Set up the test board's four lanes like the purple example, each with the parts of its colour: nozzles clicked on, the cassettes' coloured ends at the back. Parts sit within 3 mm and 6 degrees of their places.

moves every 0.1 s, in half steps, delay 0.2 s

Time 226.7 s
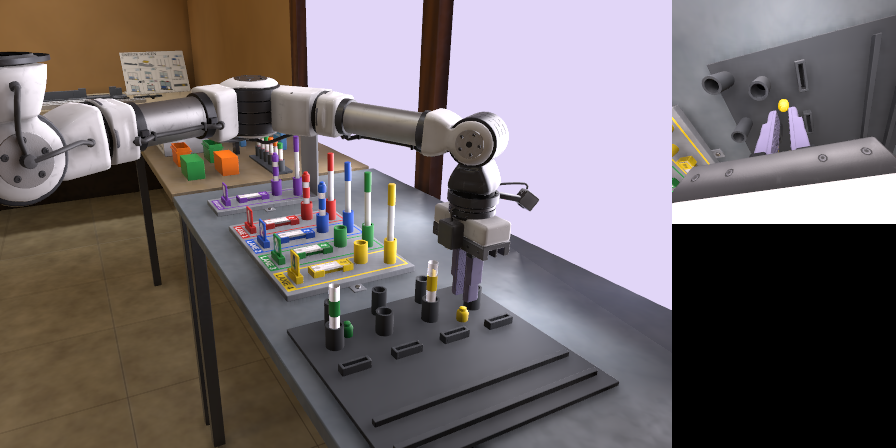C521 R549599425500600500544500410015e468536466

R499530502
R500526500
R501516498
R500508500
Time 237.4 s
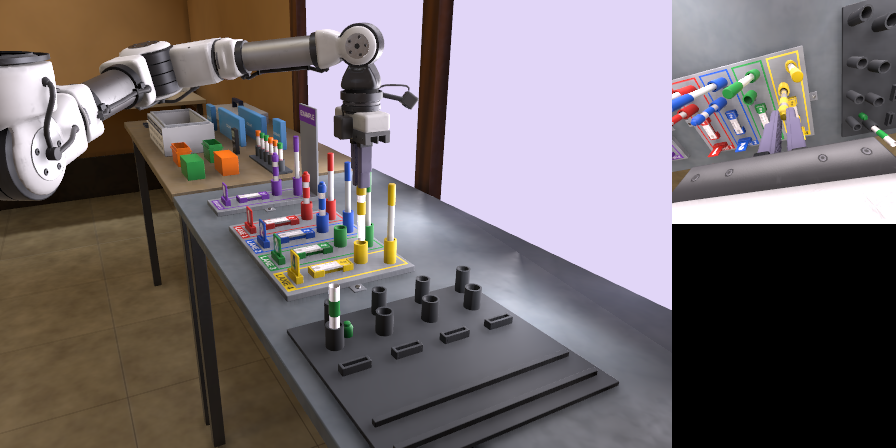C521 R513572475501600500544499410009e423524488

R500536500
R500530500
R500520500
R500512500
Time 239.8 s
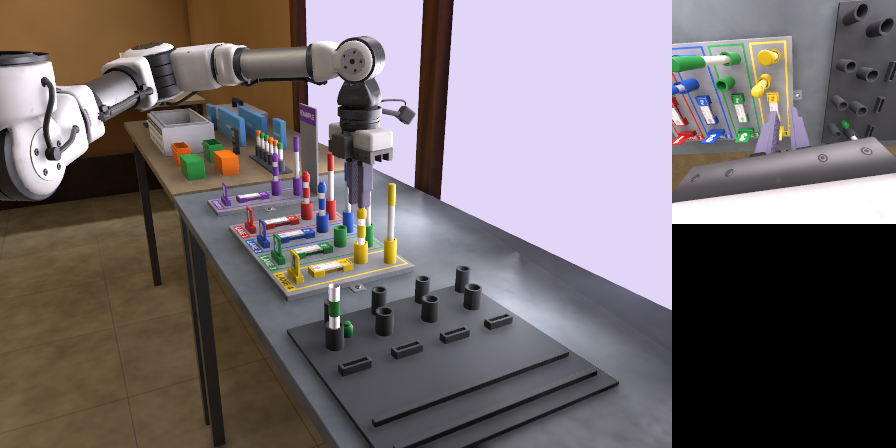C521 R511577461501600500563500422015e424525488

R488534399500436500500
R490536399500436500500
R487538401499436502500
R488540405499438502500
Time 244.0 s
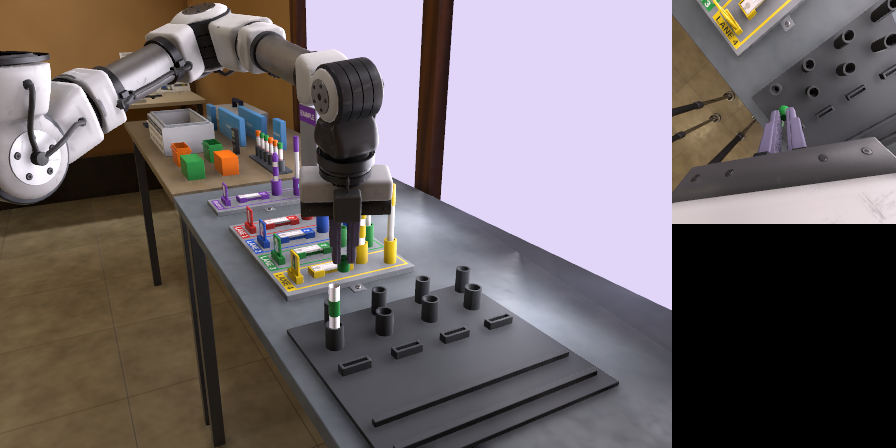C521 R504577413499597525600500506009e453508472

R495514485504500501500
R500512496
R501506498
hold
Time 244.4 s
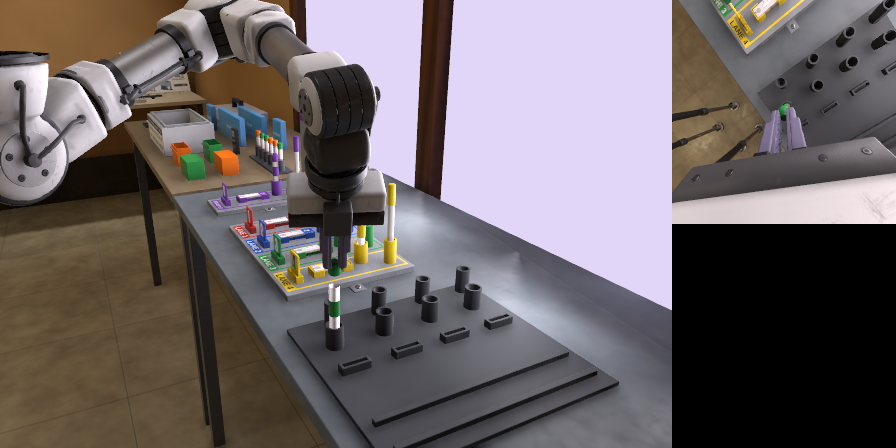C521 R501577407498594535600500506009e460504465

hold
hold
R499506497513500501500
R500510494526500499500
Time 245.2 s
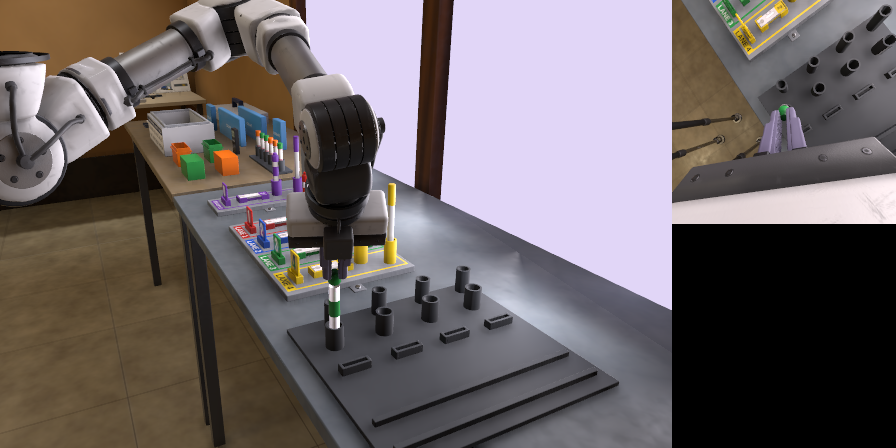C521 R501580406498587550600499506009e467503457

R499508502
R499504502
R500502504494500500500
R500500506487500499500
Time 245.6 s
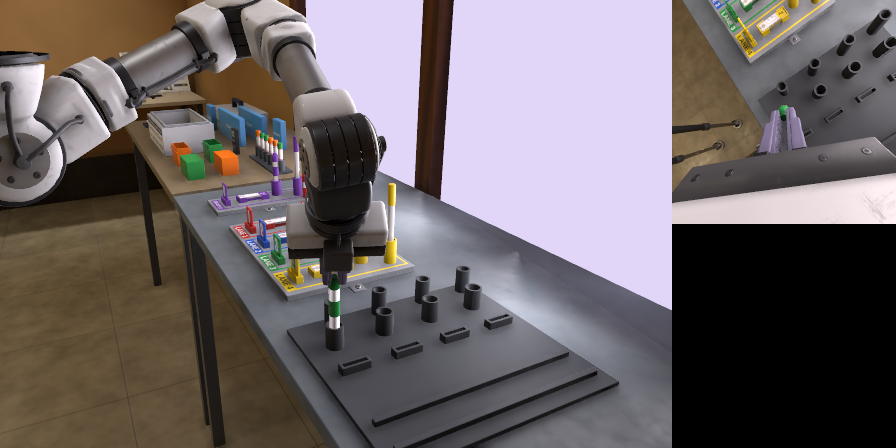C521 R501582406498585553600499506009e470503454

R499500508481500499500
R499500508475500499500
R500500506468500498500e452530556
R500502506467500498500
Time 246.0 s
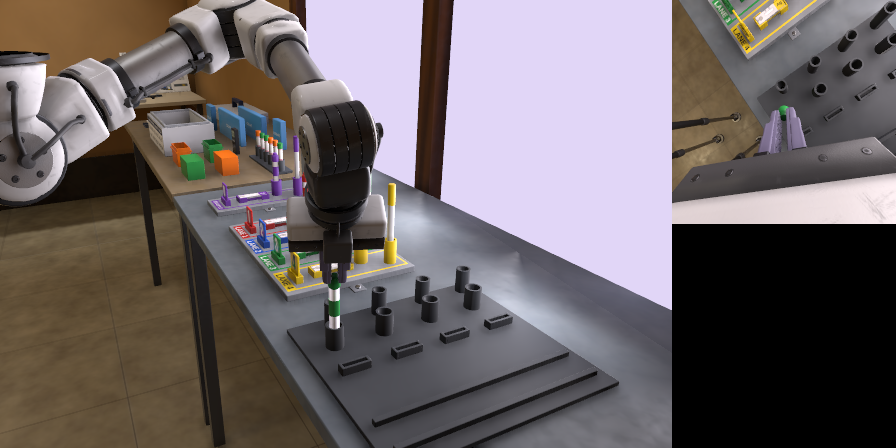C521 R501582407498590544600499506009e466504459

R500502506467500498500
R500502504467500498500
R499502502468500498500
R499502502471500497500
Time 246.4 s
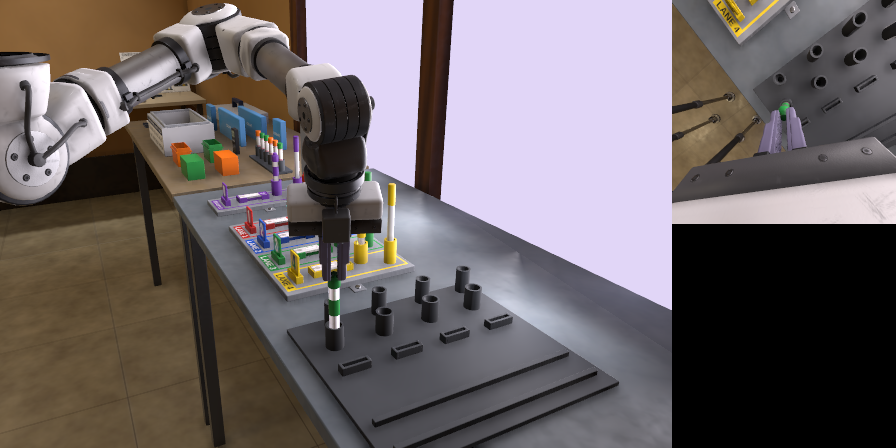C521 R501582409500598522600499506009e455510471

R499504502475500499500
R499504502479500498500
R500504500
R501504498
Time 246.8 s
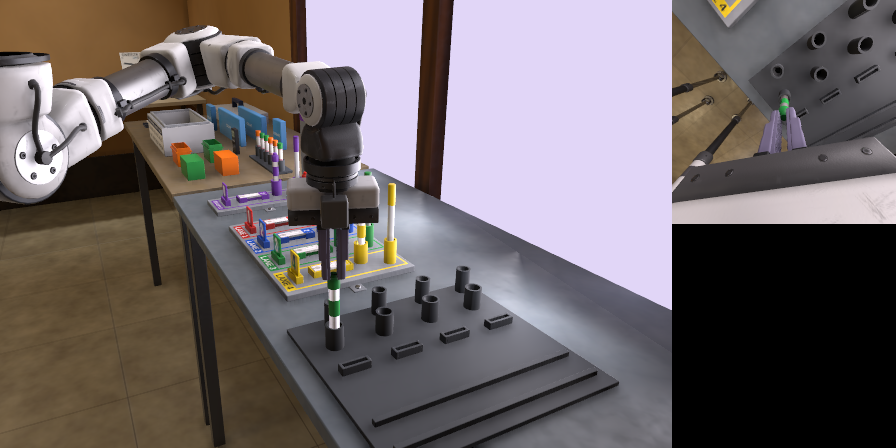C521 R501583409501600502600499506009e446518479

R501502496502500501500
hold
R500500500
hold
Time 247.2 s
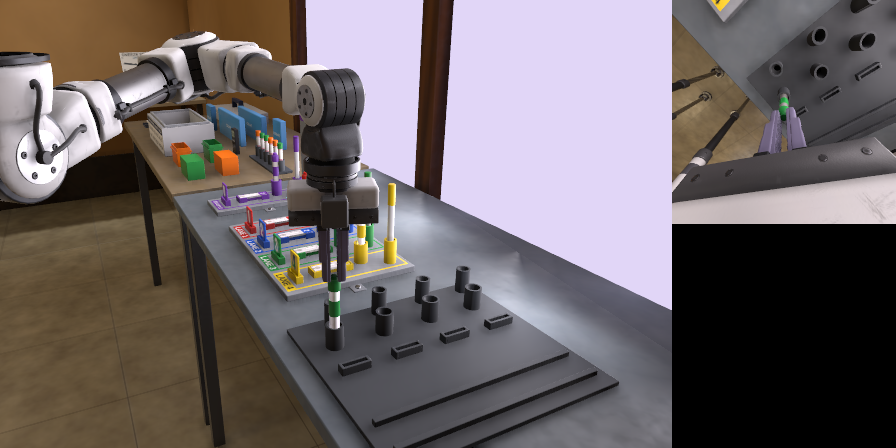C521 R501583409501600500600499506009e444520480

hold
R501502498
R499504497
R499510497502500501500
R501516498
R500522500
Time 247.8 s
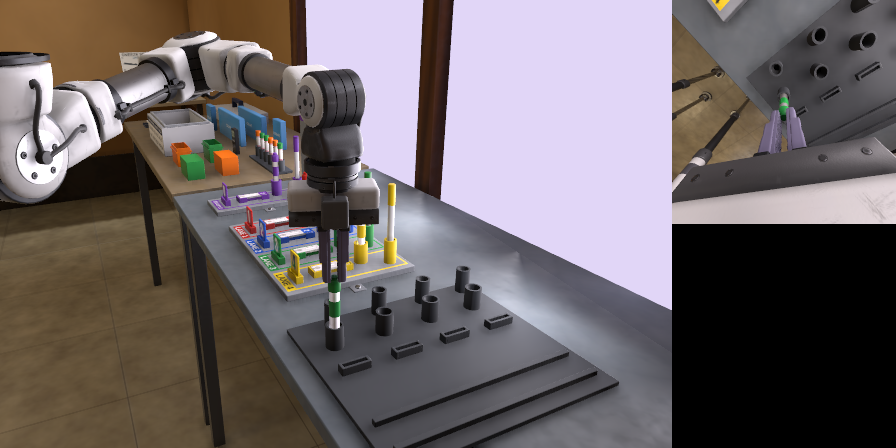C521 R501584408501600500600499506009e444520480

R499528502
R499530502
R499532502
hold
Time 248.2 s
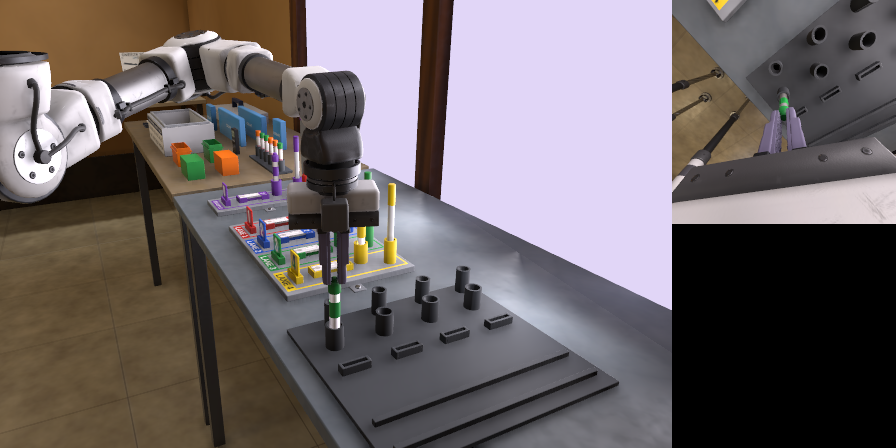C521 R501584408501600501600499506009e445520480

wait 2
R499524502
R499514502
R499504502
R499494502
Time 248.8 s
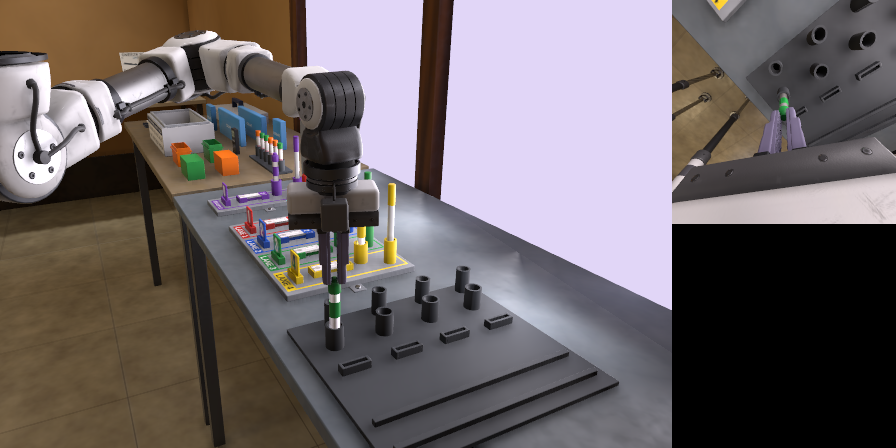C521 R501584408501600501600499506009e445520480

R500490500
R500488500
R500492500
hold
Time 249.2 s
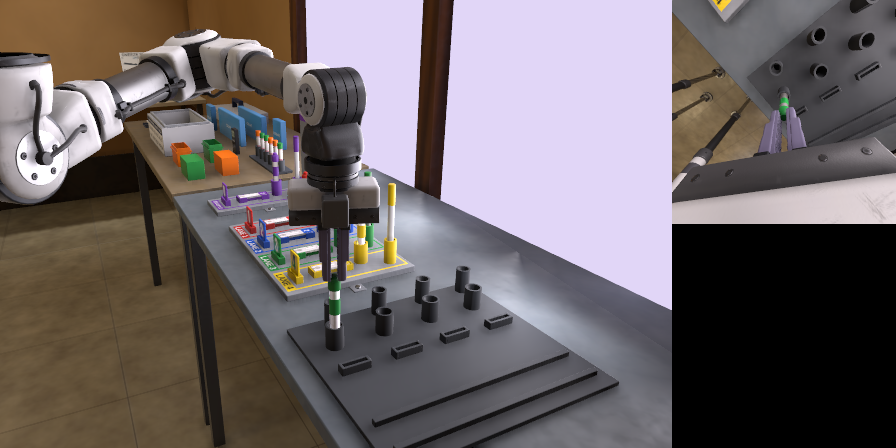C521 R501583408501600501600499506009e445519480

hold
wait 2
R500486500
R500470500
R499452502
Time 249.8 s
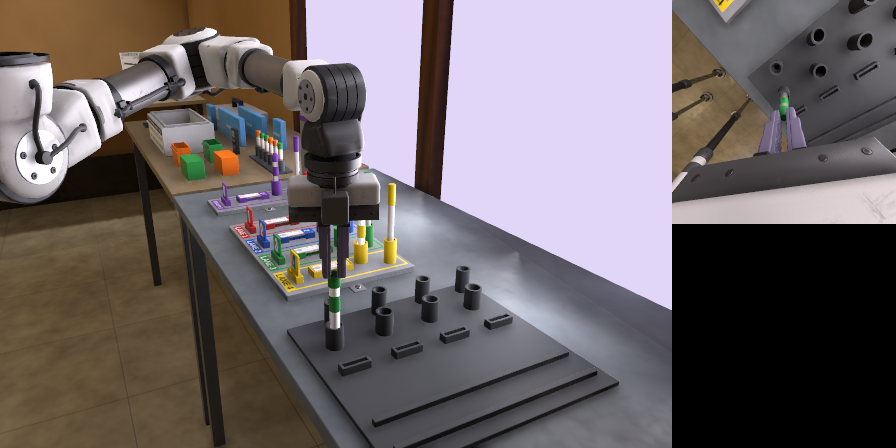C521 R501582408501600501600499506009e445519480

R501442509
R503444537
R501456569
R501470601
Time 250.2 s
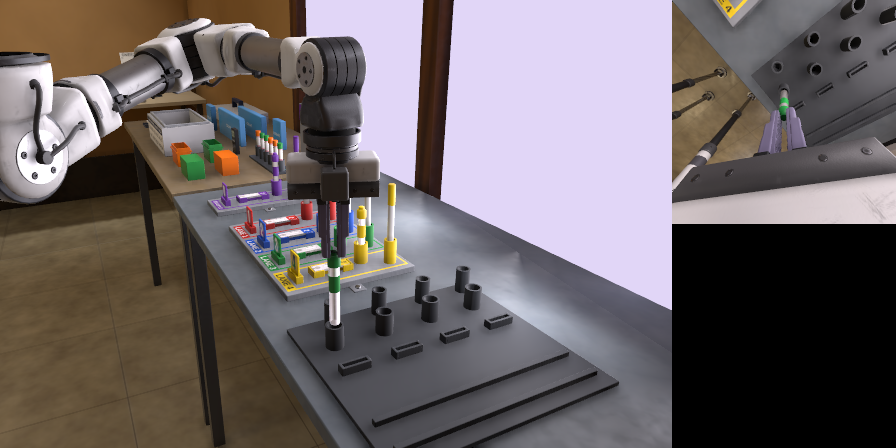C521 R501573409501600501600499507009e443515479

R504480622
R506488633
R505494635
R503496634501500498500
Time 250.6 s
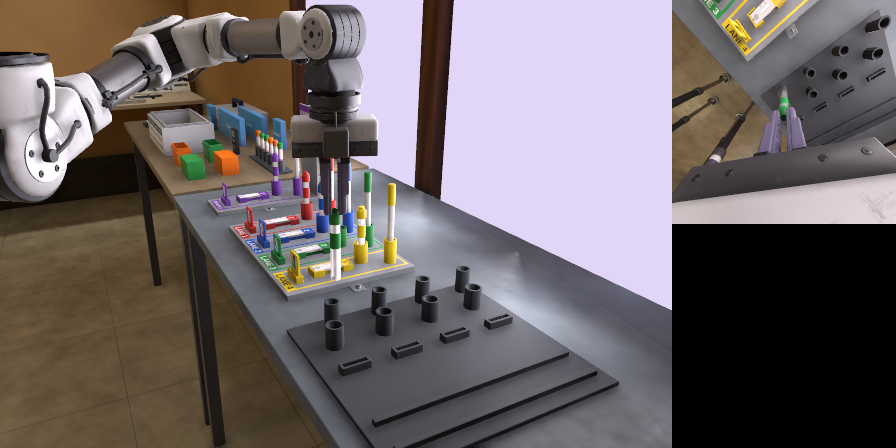C521 R502565428501600500600499506009e430515484

R503500634
R505502635
R506504633
R504508628
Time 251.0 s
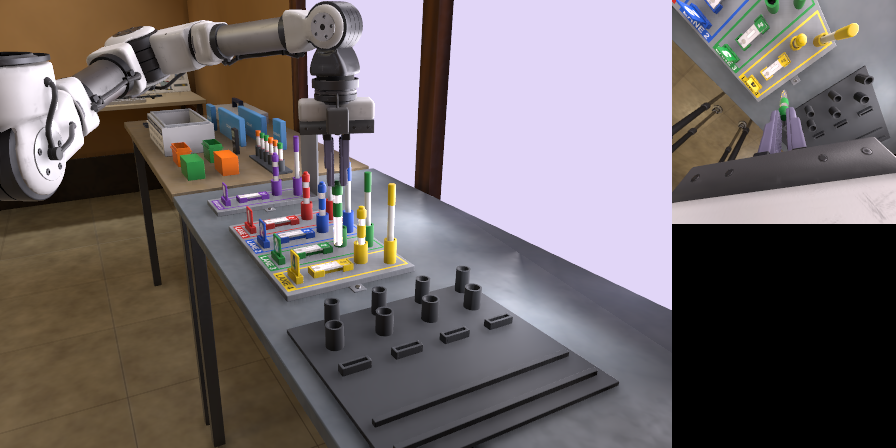C521 R503564456501600500600499506009e417519488

R504510617
R503516596
R504522572
R503524542
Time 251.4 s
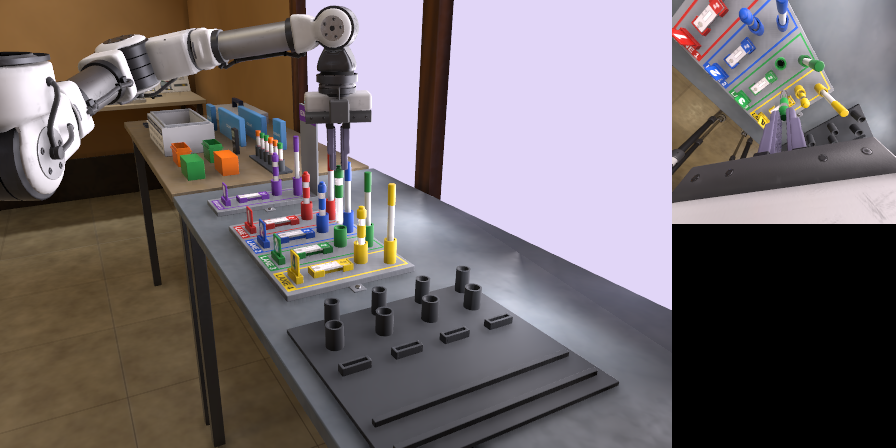C521 R503566483501600500600499506009e413522489

R502520516
R501512503
R502504501
hold
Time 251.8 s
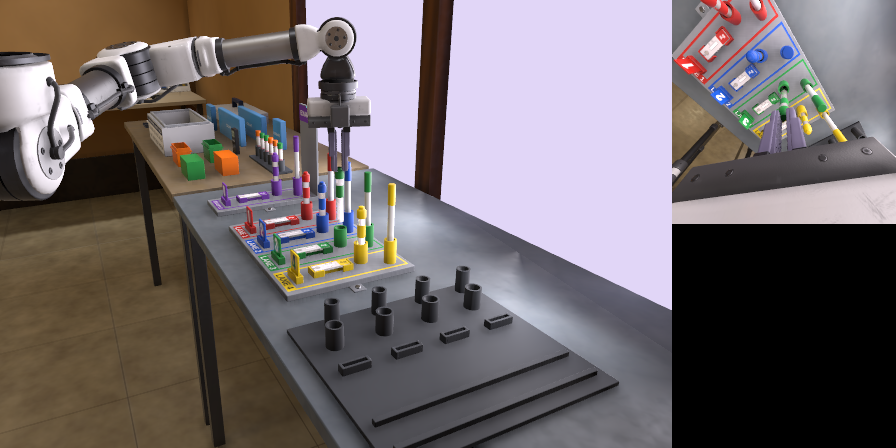C521 R504570493501600500600499506009e413524489

hold
hold
R500504500
R499508502
R499518504
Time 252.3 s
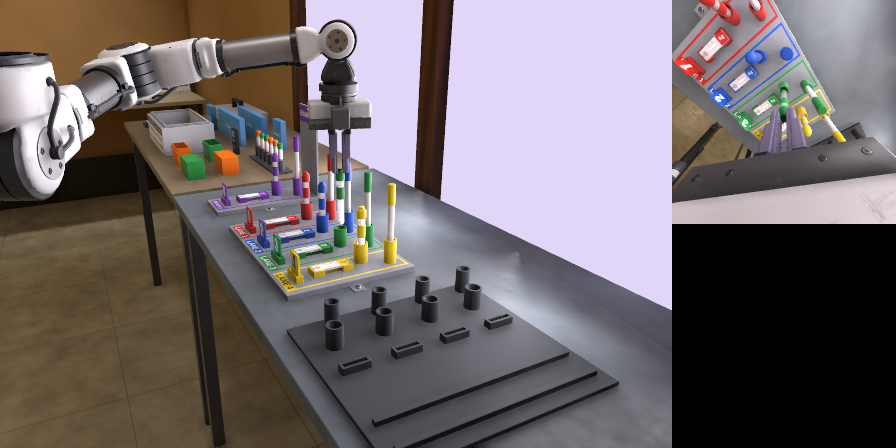C521 R504571493501600500600499506009e413525489

R499524502
R500534500
R500538500
R500536500
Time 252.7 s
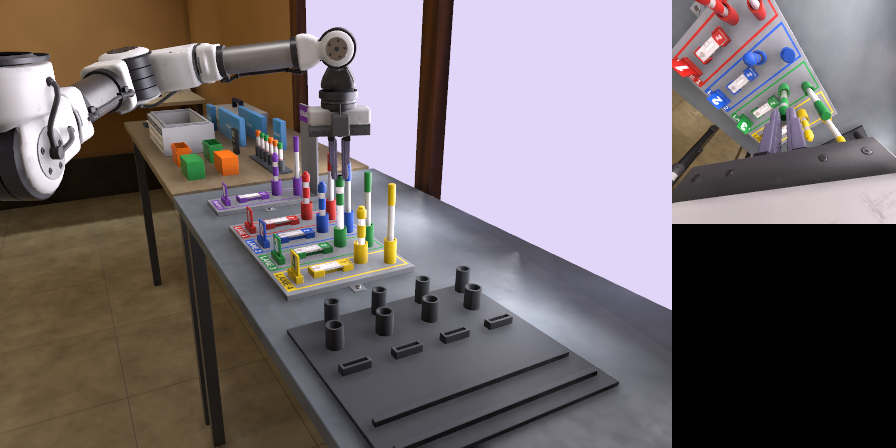C521 R504575494501600500600499506009e413526489

R500528500
R500520500
R500514500
hold
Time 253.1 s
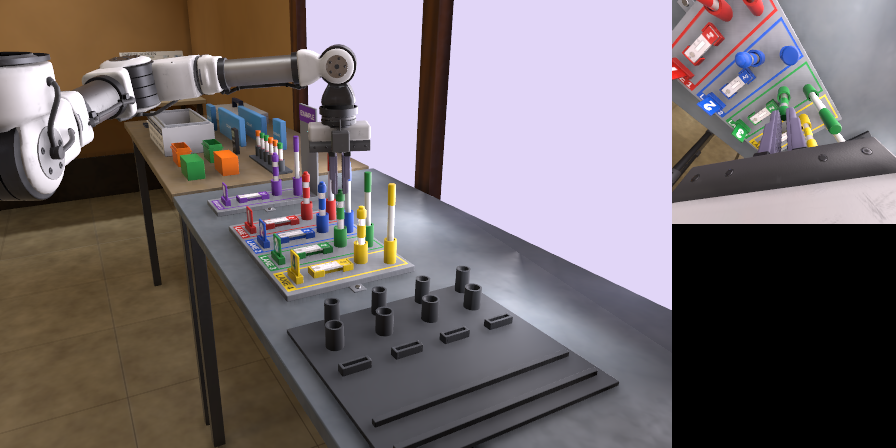C521 R504582494501600500600499506009e412530490

hold
hold
R500500500500500500514
hold
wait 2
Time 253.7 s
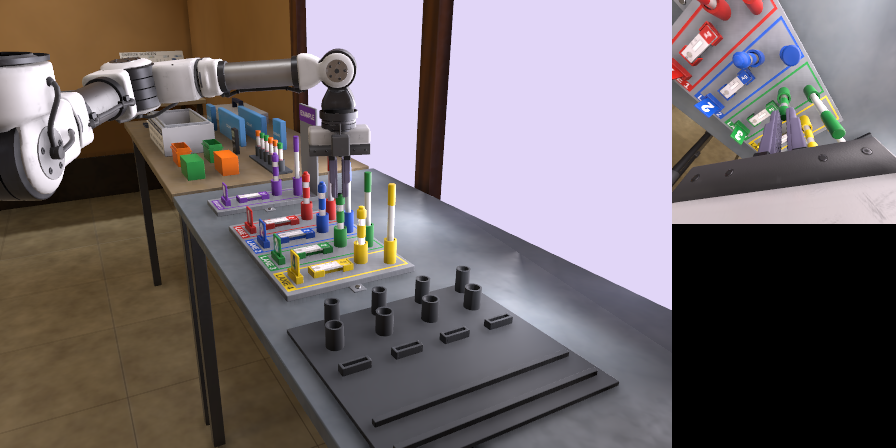C521 R504583494501600501600499506009e412530490

hold
hold
hold
hold
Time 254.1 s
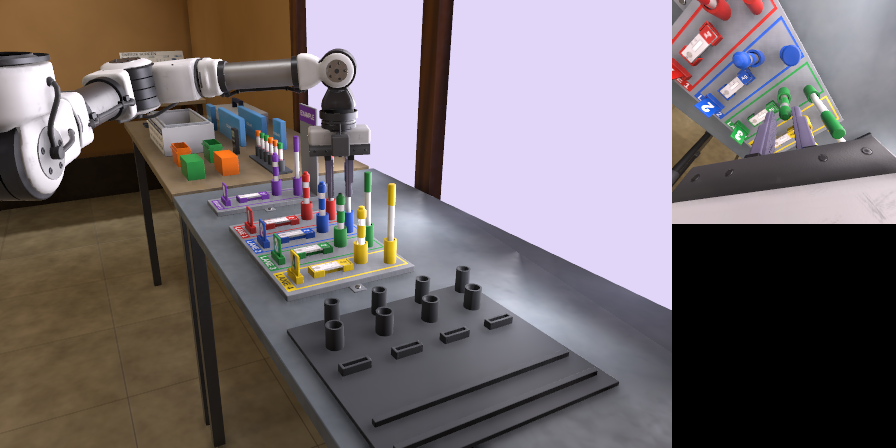C521 R504583494501600501600499506023e412530490

R500486500
R499470497
R485446488
R470430473500500500537
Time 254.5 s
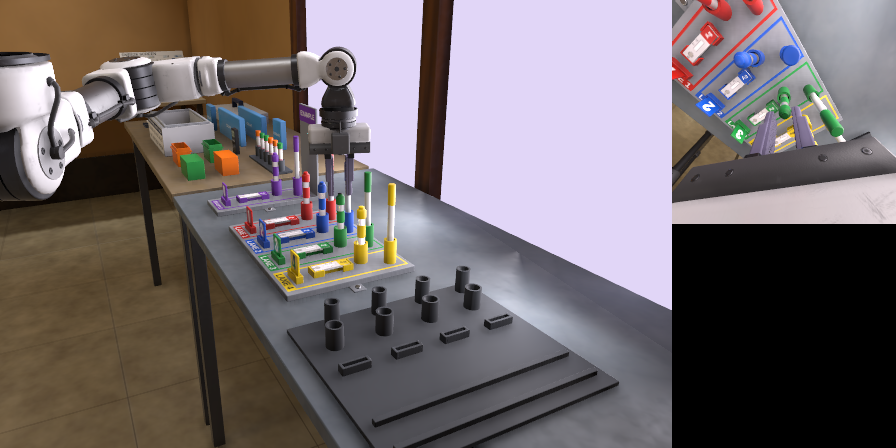C521 R504581494501600500600499506023e412530490

R453422456
R443430448
R444442450
R454454458e461468491
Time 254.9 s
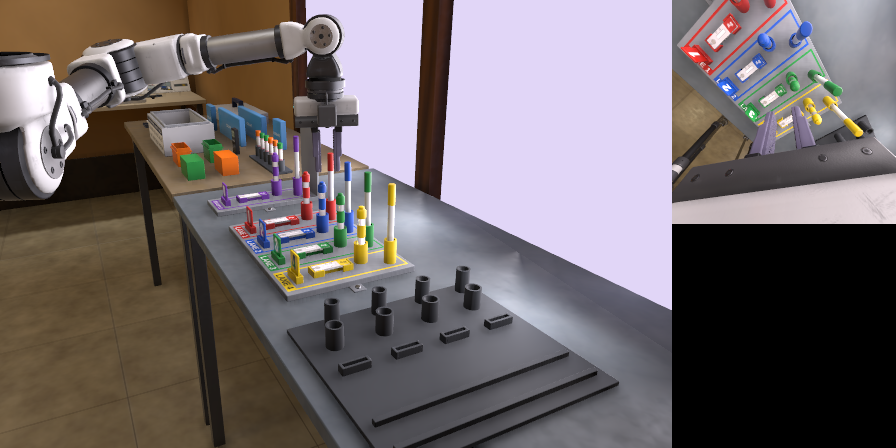C521 R497567487502600501600498506023e407523489

R469472471e469466490
R481486482e480470490
R491496490e490482494
R496498494
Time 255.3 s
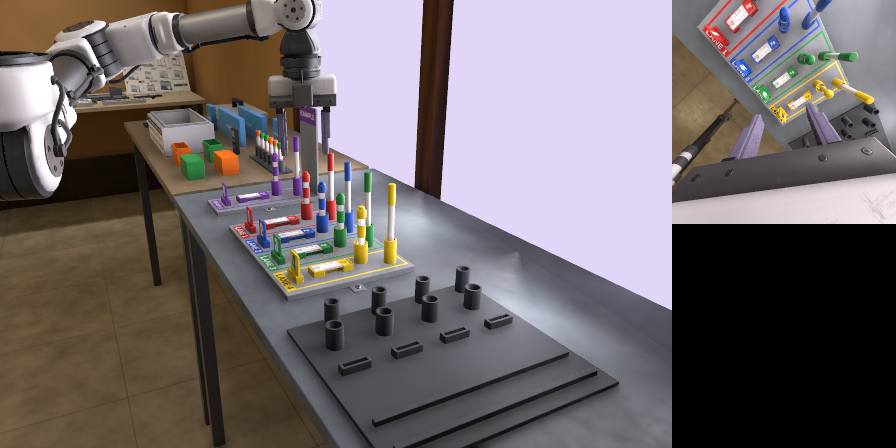C521 R488558479502600501600498506060e398516487

hold
hold
hold
hold
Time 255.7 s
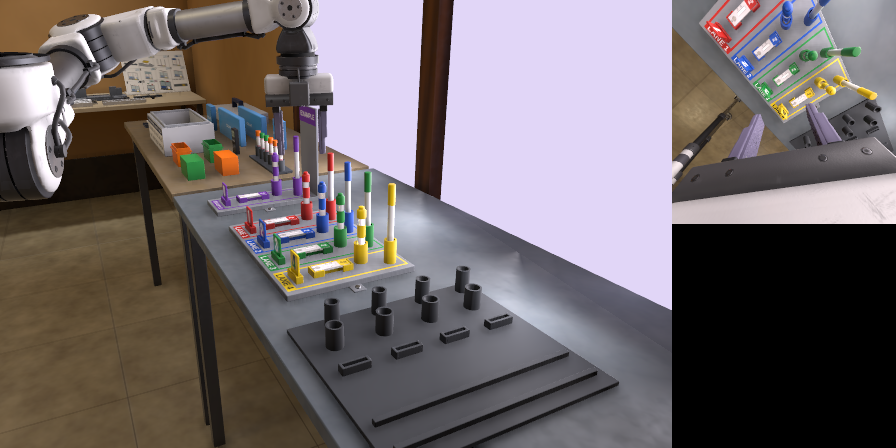C521 R487558478501600500600499506060e397514486

hold
hold
hold
hold
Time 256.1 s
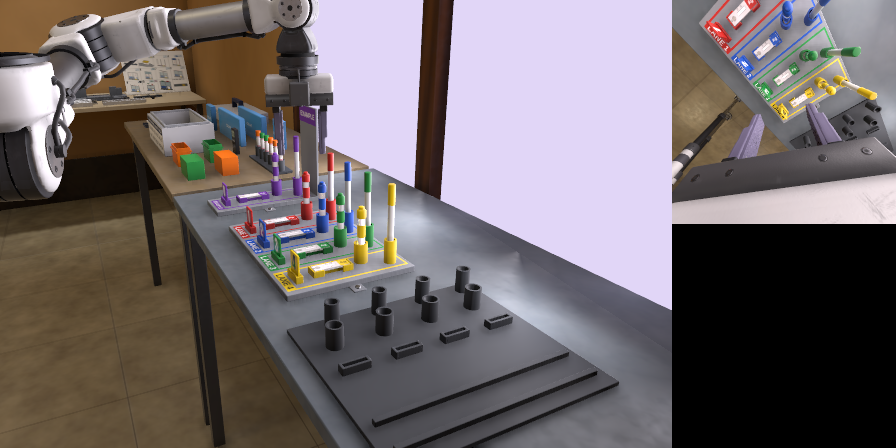C521 R487558478501600500600499506060e397514486

hold
hold
hold
hold
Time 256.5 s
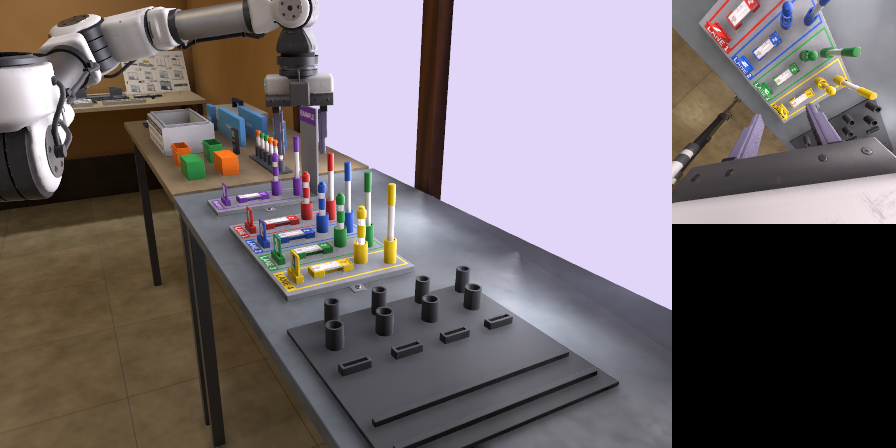C521 R487558478501600500600499506060e397514486

done
